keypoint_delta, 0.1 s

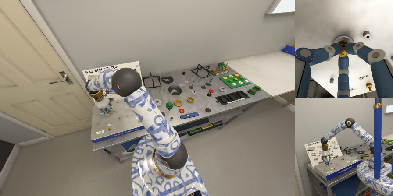R -303 632 399, 0 100 0, 75 0 -67, 9, tips 0 -13 145, 10 5 147, -12 6 145. Base. Camera 1595, 0 77 64, 100 0 0

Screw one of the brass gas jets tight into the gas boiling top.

R500500500506501494493500506t499509496i491494495m510492494 B500500500
